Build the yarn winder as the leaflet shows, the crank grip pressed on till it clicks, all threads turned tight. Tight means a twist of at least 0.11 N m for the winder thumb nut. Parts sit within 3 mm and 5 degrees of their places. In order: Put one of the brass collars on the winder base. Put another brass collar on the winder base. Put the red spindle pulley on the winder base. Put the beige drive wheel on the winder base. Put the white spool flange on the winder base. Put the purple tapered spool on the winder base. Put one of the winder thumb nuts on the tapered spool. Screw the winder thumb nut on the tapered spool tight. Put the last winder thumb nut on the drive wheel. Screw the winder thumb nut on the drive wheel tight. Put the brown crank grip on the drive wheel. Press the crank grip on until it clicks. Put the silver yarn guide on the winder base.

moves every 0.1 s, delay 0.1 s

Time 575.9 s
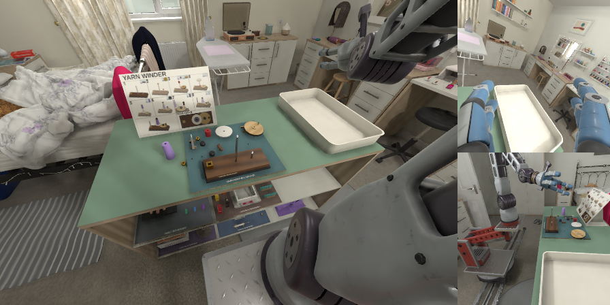C547 R592532386537516591586456473126t518426647i518574647m482574647r482426647e540466258 E484547

hold
R500497500
R500491499e501492499
R500484498e503483499
R501477498e504478497
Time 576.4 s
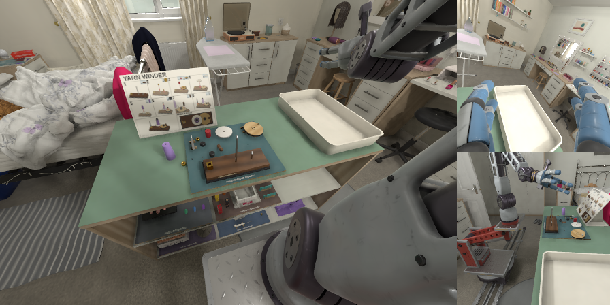C547 R592532386537516591586456473126t518426647i518574647m482574647r482426647e540467258 E484547

R500474500e503479495
R500476499e503479496
R500479499e504479497
R500479500e505479498
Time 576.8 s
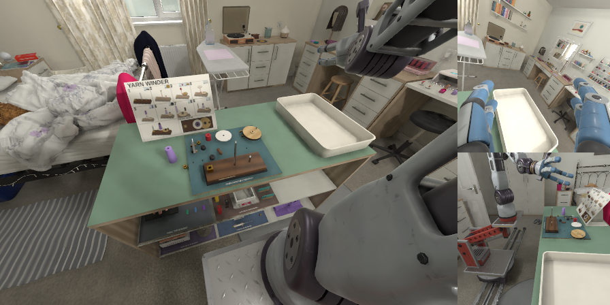C547 R591530389537516591586456473126t518426647i518574647m482574647r482426647e541466259 E484547

R500480501e505479499
R500480501e505479499
R500480501e506479500
R500485501e507479503
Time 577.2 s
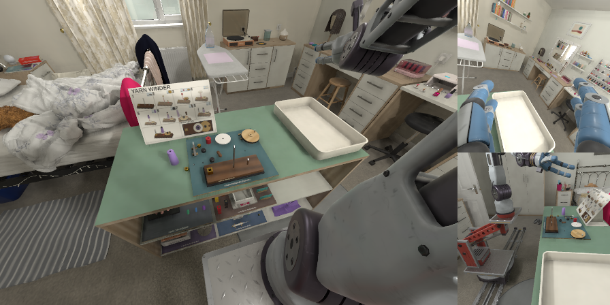C547 R590530392537516591586456473126t518426647i518574647m482574647r482426647e542467262 E484547

R499494502e505488505
hold
hold
hold
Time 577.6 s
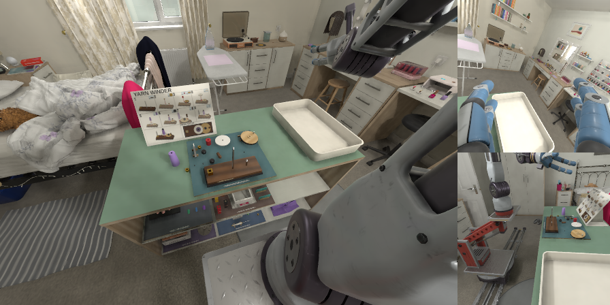C547 R590532395537516591586456473126t518426647i518574647m482574647r482426647e543466265 E484547

hold
hold
B500491500
B500476500
B500461500
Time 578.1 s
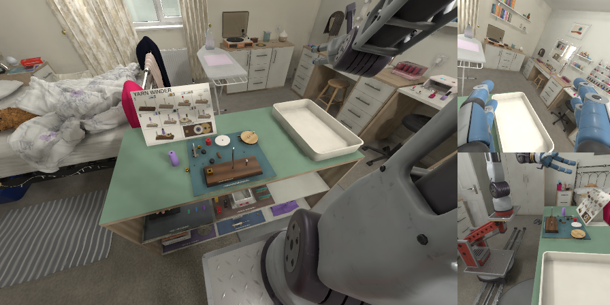C547 R590532395537516591586456473126t518426647i518574647m482574647r482426647e545466266 E484547

B500453500
B500453500
B500462500
B500479500
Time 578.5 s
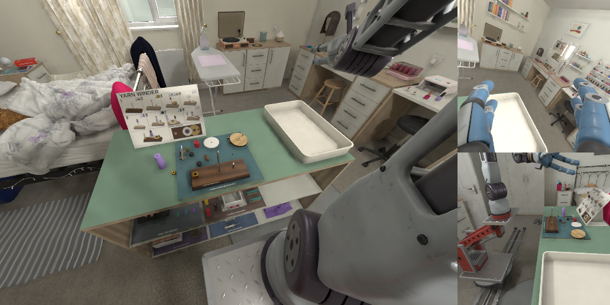C547 R590532395537516591586456473126t518426647i518574647m482574647r482426647e544466266 E484547

hold
hold
hold
hold
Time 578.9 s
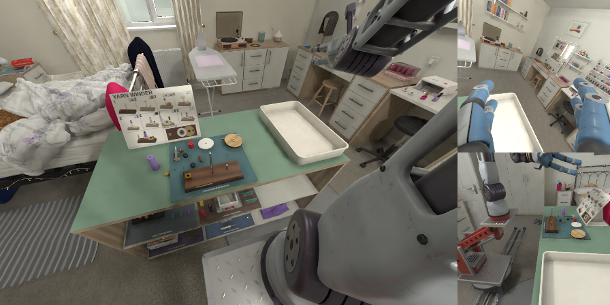C547 R590532395537516591586456473126t518426647i518574647m482574647r482426647e543466265 E484547

hold
hold
R481500497499497500500t500503500i500497500m500497500r500503500
R461499494497494500500t500507500i500493500m500493500r500507500
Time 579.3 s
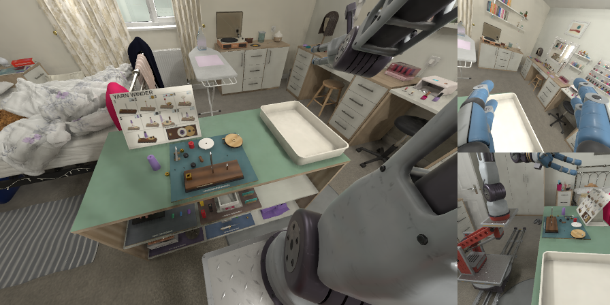C547 R587532395536517592586456474126t518427647i518573647m482573647r482427647e542466264 E484547

R450495491496492499500t500510500i500490500m500490500r500509500
R448493491495491499500t500510500i500490500m500490500r500510500
R446493491495489499500t500509500i500490500m500490500r500510500
R446495492495488499500t500507500i500490500m500490500r500511500
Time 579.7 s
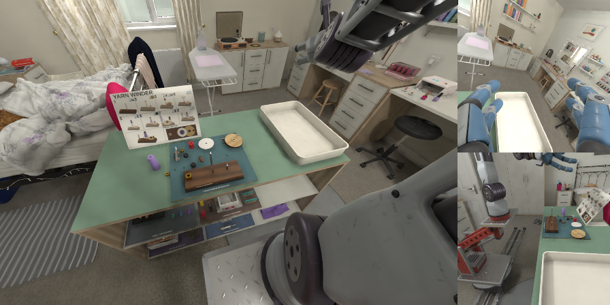C547 R567530391526521594588454486107t518438647i518562647m482562647r482438647e541466255 E484547

R447500491494487499500t500505500i500489500m500489500r500511500
R447505491493487500500t500505500i500489500m500489500r500511500
R447510491493486500500t500506500i500489500m500489500r500511500
R447514491493485499500t500507500i500489500m500489500r500511500
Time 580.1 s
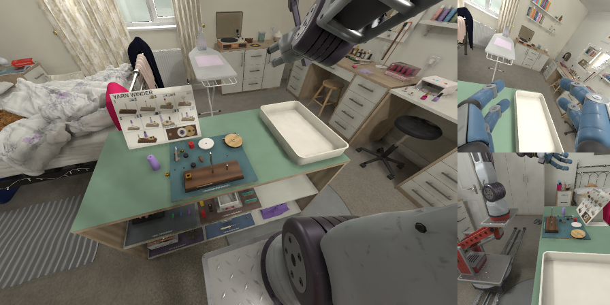C547 R544531388509530595588452507087t518446647i518549647m482549647r482451647e542467245 E484547

R449517490493484499500t500508500i500491500m500491500r500509500
R450520490492484499500t500509500i500496500m500496500r500504500
R451522490492484499500t500509500i500497500m500497500r500503500
R451524491492483499500t500499499i500496499m500496499r500504499
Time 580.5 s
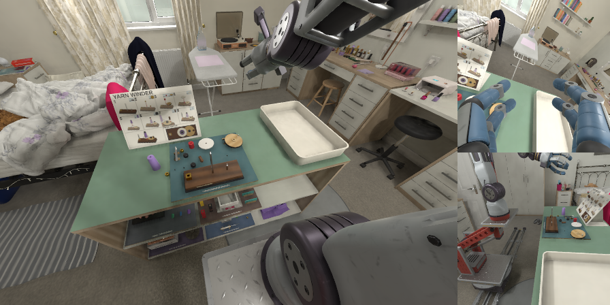C547 R519541382486541590581453534066t518458647i518540647m482540647r482460647e545467246 E484547

R452526491492482499500t500509498i500480496m500480496r500520496
R453528491492482499500t500502500i500499500m500499500r500501500
R454529491491483499500t500506500i500497500m500497500r500503500
R455531492491483499500t500500501i500510502m500510502r500490502
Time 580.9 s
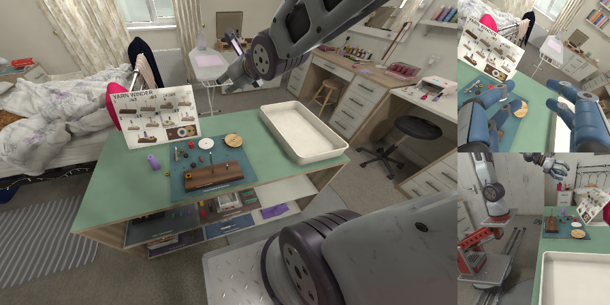C547 R499552378466551579569457558054t518462646i518532646m482532646r482468646e544466255 E484547

R456532492492483499500
R456534492492482499500i500505500m500505500r500495500
R457536492491482498500
R459537493491482498500
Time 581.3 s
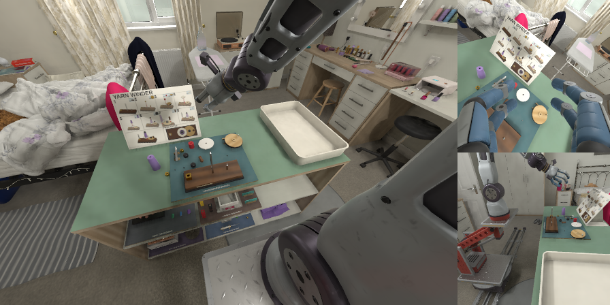C547 R482564375451560564553462576059t518462647i518537647m482537647r482463647e540466265 E484547

R460538493491482499500
R461539493491483499500
R462540494492483499500
R462540494492483499500
